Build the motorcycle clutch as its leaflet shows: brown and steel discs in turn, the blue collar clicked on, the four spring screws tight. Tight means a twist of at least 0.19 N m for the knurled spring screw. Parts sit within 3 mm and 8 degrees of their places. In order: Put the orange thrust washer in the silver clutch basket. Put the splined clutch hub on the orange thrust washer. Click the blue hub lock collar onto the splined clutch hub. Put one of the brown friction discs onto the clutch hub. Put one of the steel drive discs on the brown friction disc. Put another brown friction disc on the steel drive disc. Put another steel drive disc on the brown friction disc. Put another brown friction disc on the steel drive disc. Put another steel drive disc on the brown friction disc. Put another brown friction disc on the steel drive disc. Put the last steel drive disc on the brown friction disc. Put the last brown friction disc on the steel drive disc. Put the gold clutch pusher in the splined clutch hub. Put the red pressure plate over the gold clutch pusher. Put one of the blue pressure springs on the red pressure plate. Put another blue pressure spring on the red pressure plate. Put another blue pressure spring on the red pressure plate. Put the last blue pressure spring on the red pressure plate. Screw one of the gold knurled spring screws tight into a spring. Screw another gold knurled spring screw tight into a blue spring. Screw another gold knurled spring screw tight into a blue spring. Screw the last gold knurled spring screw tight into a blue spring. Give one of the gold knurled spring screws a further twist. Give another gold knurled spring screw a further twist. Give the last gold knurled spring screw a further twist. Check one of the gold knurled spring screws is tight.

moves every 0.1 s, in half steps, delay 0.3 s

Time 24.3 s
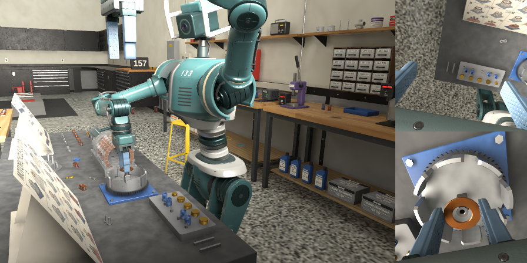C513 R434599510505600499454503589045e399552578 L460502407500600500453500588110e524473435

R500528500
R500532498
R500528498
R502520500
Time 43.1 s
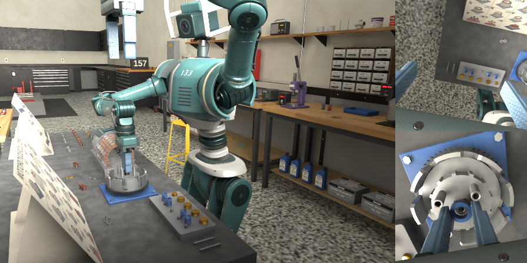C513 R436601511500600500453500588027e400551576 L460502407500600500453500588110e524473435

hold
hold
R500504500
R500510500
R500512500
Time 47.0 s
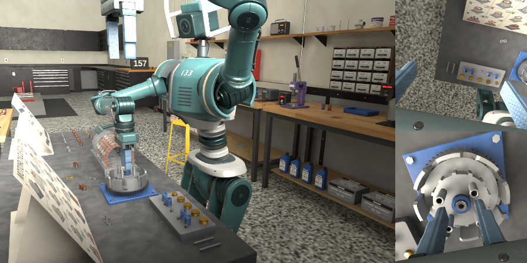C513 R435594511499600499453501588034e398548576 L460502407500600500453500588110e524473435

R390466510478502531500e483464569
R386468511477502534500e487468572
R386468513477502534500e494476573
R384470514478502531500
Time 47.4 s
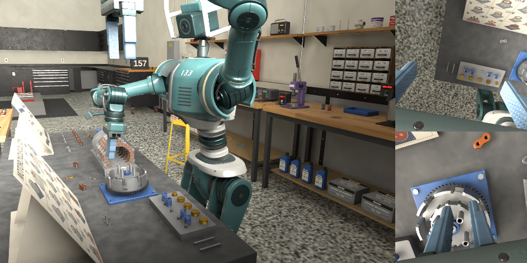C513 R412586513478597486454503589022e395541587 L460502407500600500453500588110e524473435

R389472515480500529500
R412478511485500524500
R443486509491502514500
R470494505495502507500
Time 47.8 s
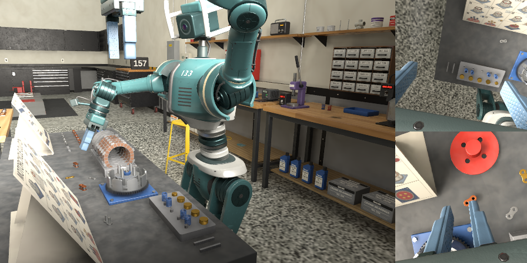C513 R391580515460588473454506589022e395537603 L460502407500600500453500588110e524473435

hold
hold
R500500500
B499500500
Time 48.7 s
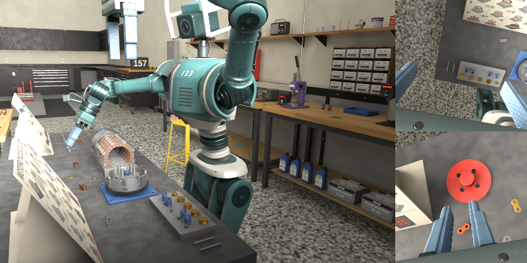C513 R385579518454584470454507589022e398537608 L461502408500600500453500588110e527473437

B442500499
B436501498
B434501498
B433500499
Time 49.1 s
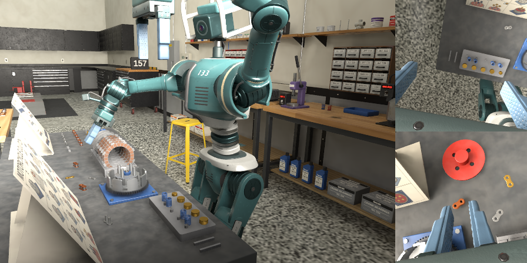C513 R403579528454583470454507589022e416537618 L480502418500600500453500588110e544473446

B436500499
B441500499
B448501499
B456500499
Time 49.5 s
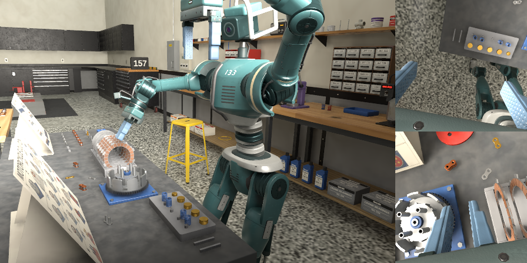C513 R432578543453583470455507589022e441537631 L508502433500600500454500589110e569473459

B467500499
B479500499
B491500500
hold
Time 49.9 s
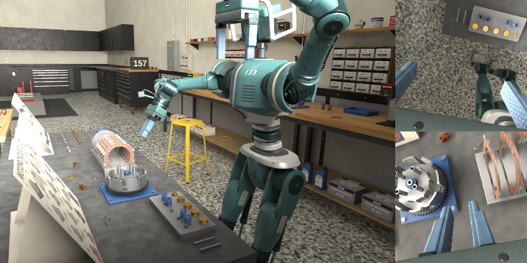C513 R446578550453583470455507589022e459537641 L522502440500600500454500589110e586473467

hold
hold
hold
hold
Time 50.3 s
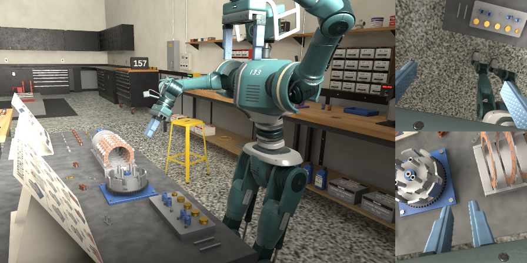C513 R447579551453583470455507589022e461537641 L523502441500600500454500589110e588473468

hold
hold
R490506508499500504500
R477512517498500509500
R460522533498498519500
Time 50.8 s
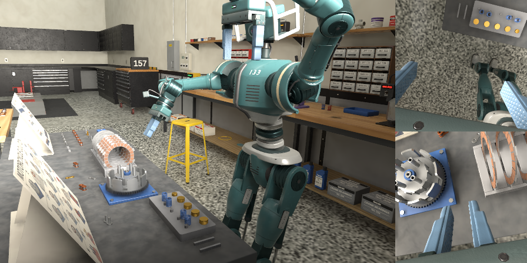C513 R448579551453583470455507589022e461537641 L523502441500600500454500589110e588473468

R448528542497498525500
R448530540497498525500
R455526528496500519500
R470522511
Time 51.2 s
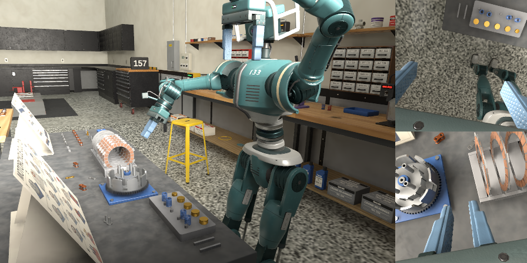C513 R442582556446578469454503589022e463540649 L523502441500600500454500589110e588473468

R481518498
R491510496
hold
hold
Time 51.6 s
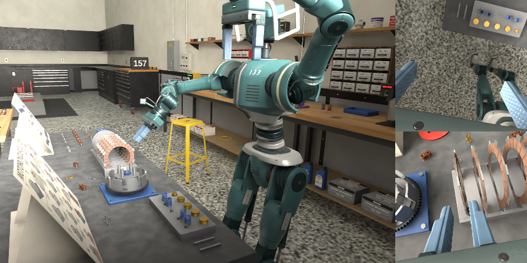C513 R433587561438571467453500589022e465542653 L523502441500600500454500589110e588473468

R493504497
R487508495
R479516490
R477520489e497504484
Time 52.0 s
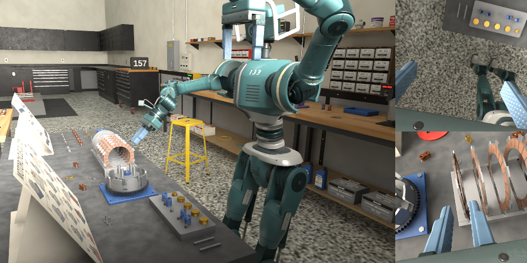C513 R432588560438571467454500589022e465543653 L523502441500600500454500589110e588473468

R479520490e497504486
R486514493e498502492
R493508495
R498502498
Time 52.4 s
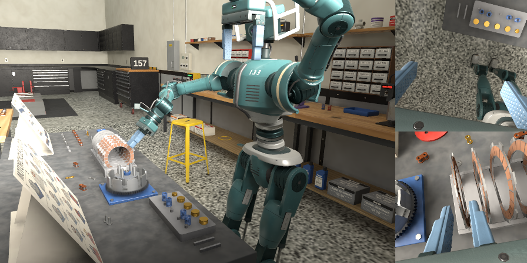C513 R428592558438571468454500589022e464543651 L523502441500600500454500589110e588473468

hold
R500500500500500502478
R500500500
hold
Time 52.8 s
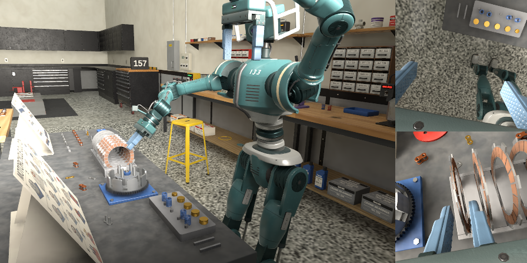C513 R427593558438571467454500589022e464544650 L523502441500600500454500589110e588473468

hold
hold
hold
R500484500
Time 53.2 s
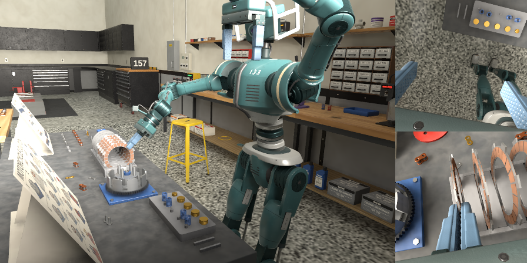C513 R427593558437571468454499589003e464544650 L523502441500600500454500589110e588473468

R500468500
R501450496500496502500
R505446487506492507500
R513454466515480519500
R521470446523468532500e485486452
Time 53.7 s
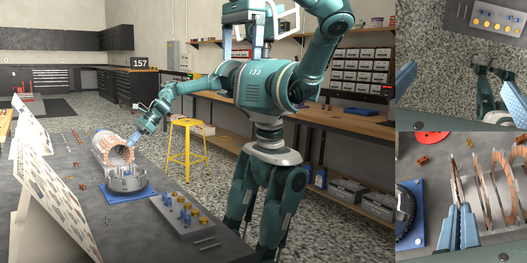C513 R427589558437571468453499588003e464542650 L523502441500600500454500589110e588473468

R524482441529464539500e485486444
R522488444530464541500e488488447
R523494448531466540500e490488447
R522496450531468540500
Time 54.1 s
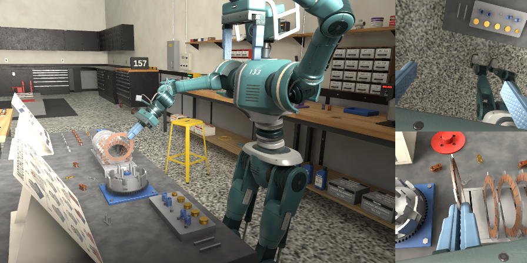C513 R430580548431562464439475575003e461538642 L523502441500600500454500589110e588473468

R522498450534470542500
R522502450536472543500
R524504450536474543500
R524506452536476543500e503490432
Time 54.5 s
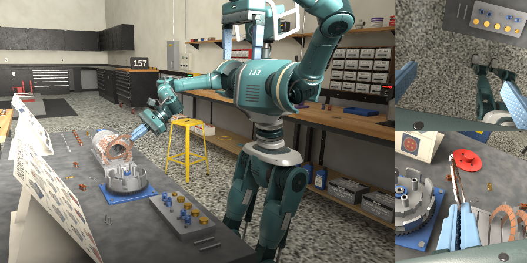C513 R434579538424551460435445553003e459536631 L523502441500600500454500589110e588473468

R526510453536478543500e508488425
R528514451538480543500
R529522448539482545500
R528526451536486541500
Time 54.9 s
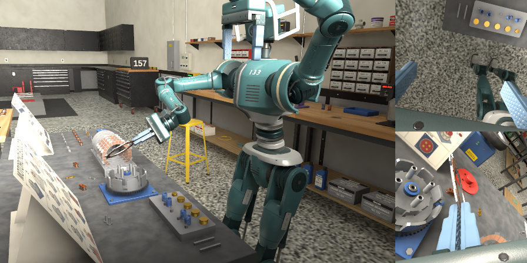C513 R439580528417537457451416522003e460534616 L523502441500600500454500589110e588473468

R521528467525492527500
R513524483513496511500
R505514495
hold
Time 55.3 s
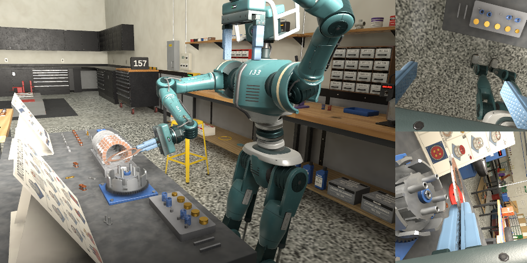C513 R445585517414522455478403493003e464537601 L523502441500600500454500589110e588473468

R500502500500500500500
hold
R500502500
R500508500502500498500
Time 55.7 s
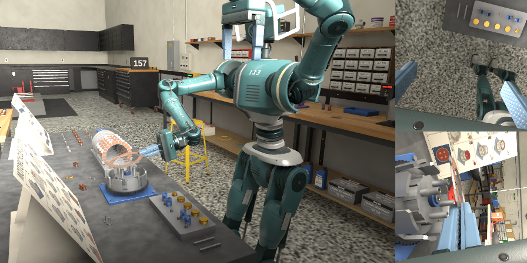C513 R446587516413522455481402489003e465538599 L523502441500600500454500589110e588473468

R500518500
R500532500502498498500e505510493
R500540500502498498500
R500536498
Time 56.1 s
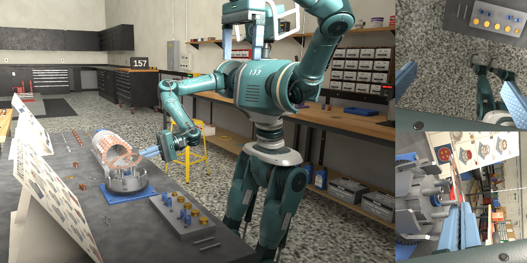C513 R446589516414523455480403489003e465539599 L523502441500600500454500589110e588473468

R500530500
R500520500
R500512500
R500506500
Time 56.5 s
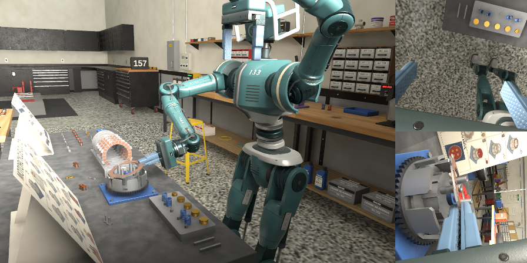C513 R446597516414524454479403488003e466542598 L523502441500600500454500589110e588473468

hold
hold
R500500500500500500514
R500500500500500500510
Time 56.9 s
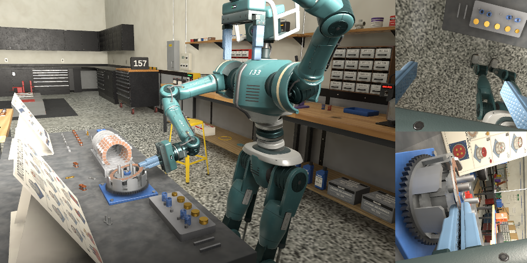C513 R446598516414524455479403488003e467543598 L523502441500600500454500589110e588473468

hold
hold
R502500500
R512496506
R521494512
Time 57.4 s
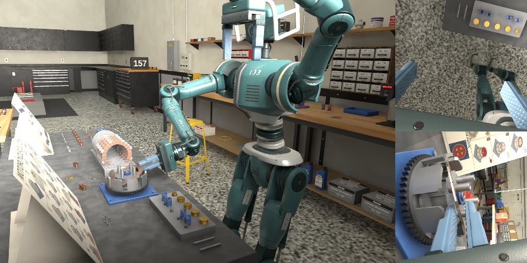C513 R446598516414524455479403488013e467543598 L523502441500600500454500589110e588473468

R524492515
R523492513
R514496507
hold
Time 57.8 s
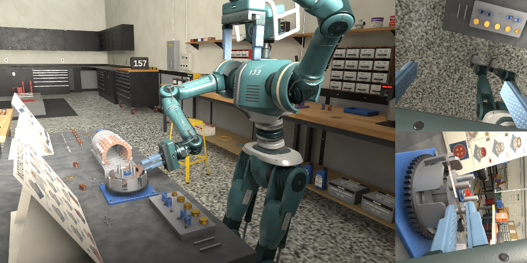C513 R450597518414524455479403488013e466543599 L523502441500600500454500589110e588473468

R500500500
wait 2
R500492500
R500484498500502498500
R491480496e497480497
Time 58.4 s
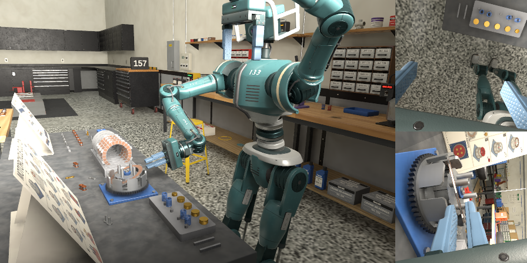C513 R452597519414524455479403488013e466543599 L523502441500600500454500589110e588473468

R484480491e497480497
R477490487
R475502487
R484512493
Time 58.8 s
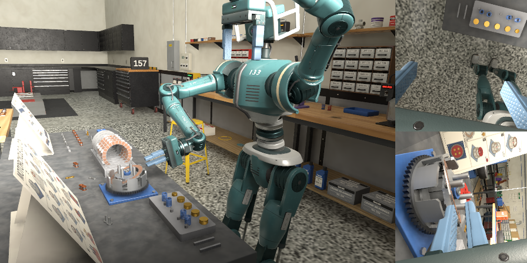C513 R450593518414525455478403488013e466540599 L523502441500600500454500589110e588473468

R495516497
R502516500
R500512500
hold
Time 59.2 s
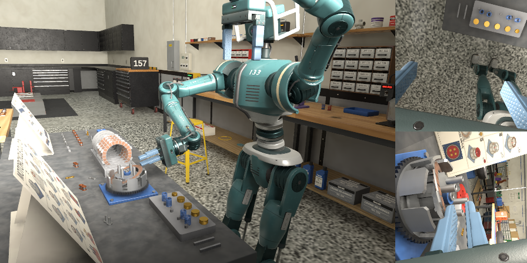C513 R446594516414525455478403488013e466541598 L523502441500600500454500589110e588473468

hold
R504496501
R507492503
R514488507
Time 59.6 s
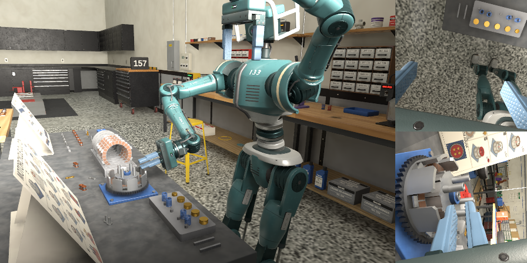C513 R446596516414525455478403488013e466542598 L523502441500600500454500589110e588473468

R521490514
R523494513
R516496509
R509498504
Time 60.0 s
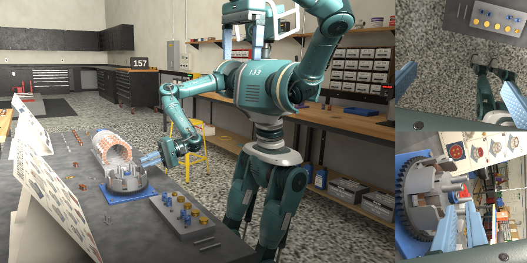C513 R449594517414525455478403488013e466542599 L523502441500600500454500589110e588473468

hold
R500500500
hold
hold
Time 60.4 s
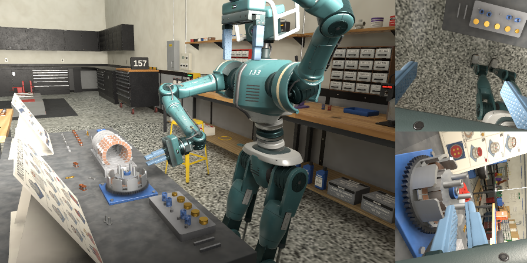C513 R452594519414525455478403488013e466542599 L523502441500600500454500589110e588473468

hold
R504494509500502498500
R505488521497502495500e491484514
R489484552484506483500
R469486583474510473510
R455488600465516465500e472488623
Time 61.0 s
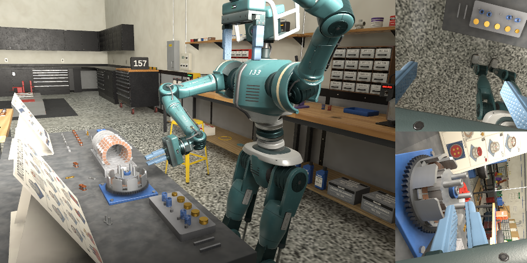C513 R452593520414526456477403489013e465541600 L523502441500600500454500589110e588473468

R453490601462518459500e482482631
R454490596462522459500
R455492594464524459500
R457492592464524459500
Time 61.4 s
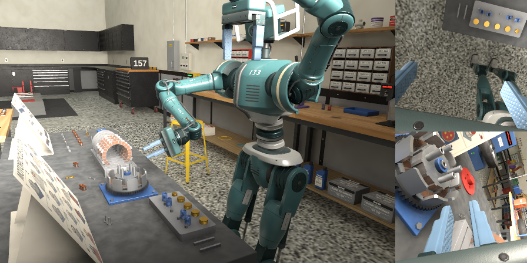C513 R445590540417537457454413515023e460537624 L523502441500600500454500589110e588473468

R457492592464526459500e527484619
R456494590465528461500e532478608
R456494588467530462500
R453494591467532462500
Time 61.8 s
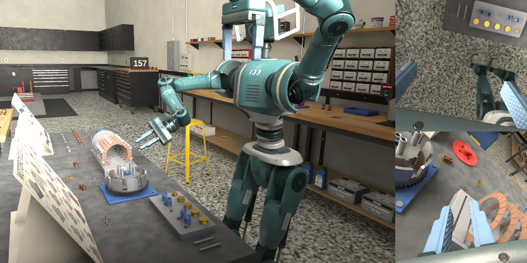C513 R435588560423550460436438546023e463535651 L523502441500600500454500589110e588473468

R451496593469534462500
R446496598469536462500
R444496597471534463500
R447500586477530470500
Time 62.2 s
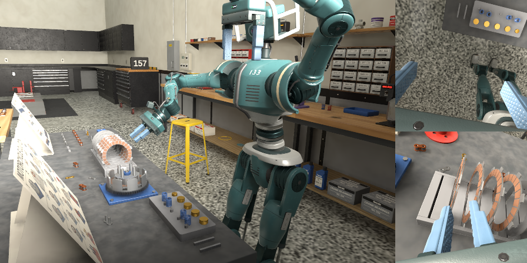C513 R427587577429560463436467569023e472532671 L523502441500600500454500589110e588473468

R453504566483524479500e522488526
R465512535492512490500
R477518505499504496500
R490516494
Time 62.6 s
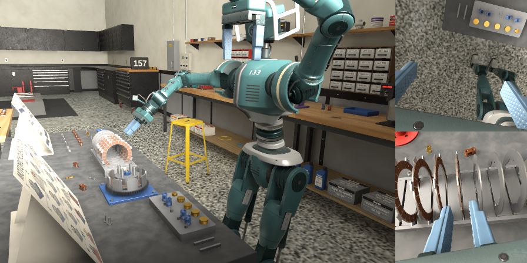C513 R416587596436570467450496587023e481529681 L523502441500600500454500589110e588473468

hold
hold
hold
R494504499
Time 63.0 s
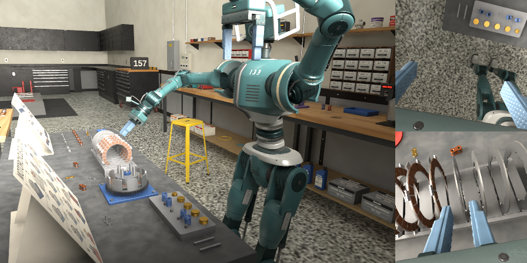C513 R412590598437571468453499589023e479529680 L523502441500600500454500589110e588473468

R488510494498500500500
R484518491
R481522490
R483520489
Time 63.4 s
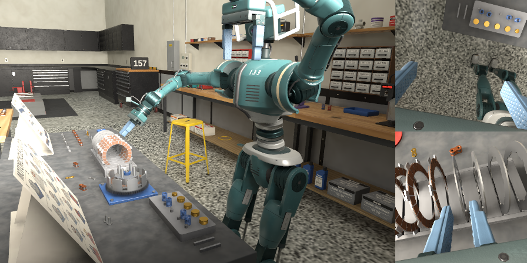C513 R411590598437571468453499589023e479530679 L523502441500600500454500589110e588473468

R488514492
hold
R498502500
hold
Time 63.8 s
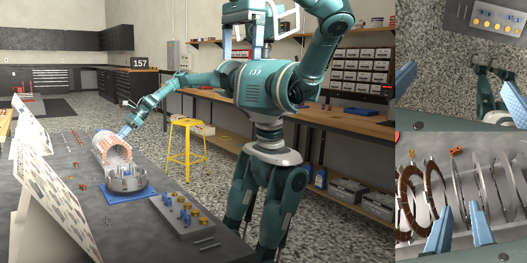C513 R407594596437571467453500588023e476531676 L523502441500600500454500589110e588473468

R500500500500500498478
hold
hold
hold
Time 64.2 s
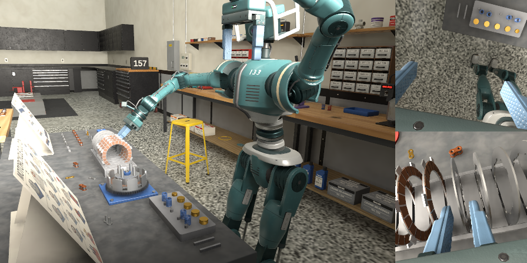C513 R407595596437571467453500588021e476531676 L523502441500600500454500589110e588473468

hold
hold
hold
hold
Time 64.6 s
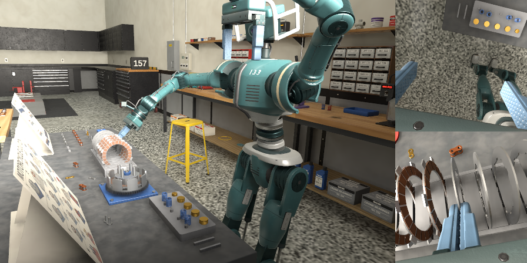C513 R407595596438571467453500589001e476531676 L523502441500600500454500589110e588473468

R500488500
R500472500
R500452500500500502500
R500436500503498503500
R495422497506488509500
R490412490510478516500e506472509 Le500500500
R488402474515470523500
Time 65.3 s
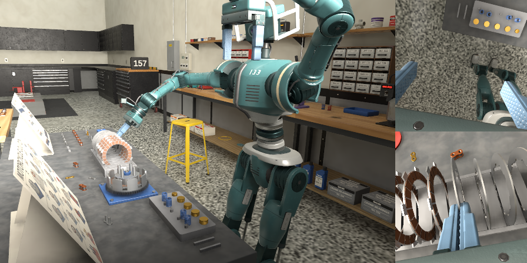C513 R407588596438571468453499588001e477529677 L523502441500600500454500589110e588473468

R492396455519464531500
R503414432522462534500
R516438415522462536500
R530468405525462538500
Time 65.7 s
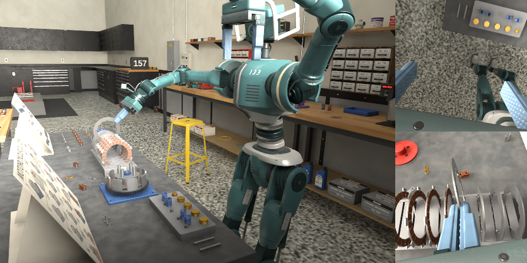C513 R405565590434564461437481576001e477523677 L523502441500600500454500589110e588473468

R538490405523464538500e469494452
R543508408523466538500e471496453
R545516410523466540500
R548524413525468539500
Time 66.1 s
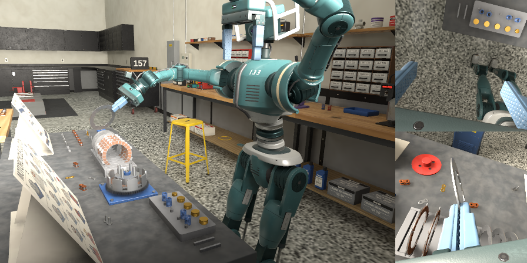C513 R409557574431555454429455554001e471521669 L523502441500600500454500589110e588473468

R549528417523470540500
R553536418524472542500
R555540416524474544500
R555542416524476544500e478526413
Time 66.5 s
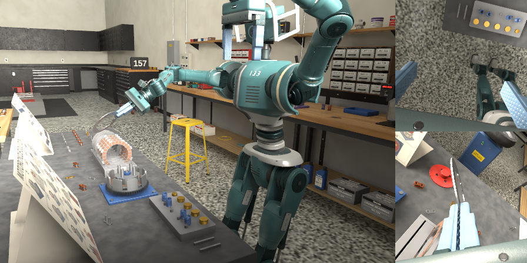C513 R419561555428544446436428526001e465523657 L523502441500600500454500589110e588474469

R559548415525476546500e483528403
R561554417524480544500e488534402
R558560421521484538500e497542402
R550554431512490526500e505542411
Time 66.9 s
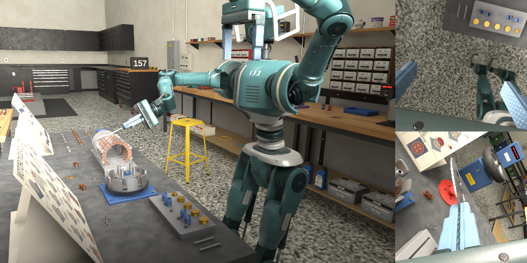C513 R430570537428531439460408501001e460529638 L523502441500600500454500589110e588473468

R542552448507494513500
R526542470
R510530490
R502516498
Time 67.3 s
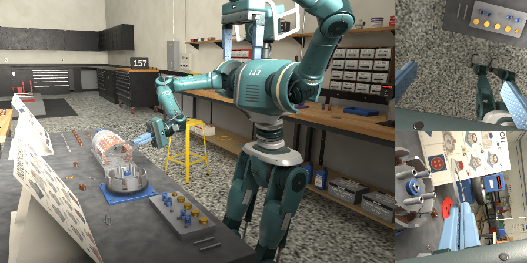C513 R443583520428522434484402485001e460538620 L523502441500600500454500589110e588473468

hold
R500500500
hold
hold
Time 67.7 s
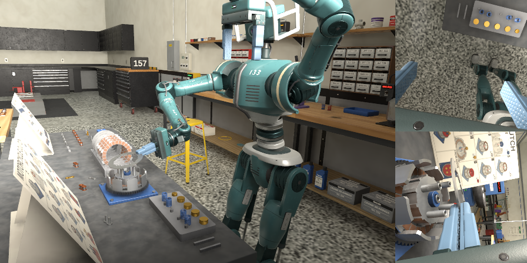C513 R444587518428522434484403484001e461541618 L523502441500600500454500589110e588473468

hold
R500508500
R500518500502500498500
R500532500
R500538498
R500538500e506518490
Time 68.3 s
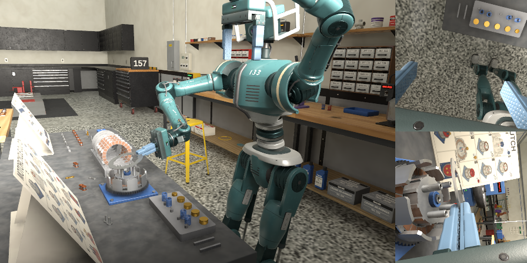C513 R444589518428523434484403484001e461542618 L523502441500600500454500589110e588473468

R502530500
R502520500
R500512500
R498506500
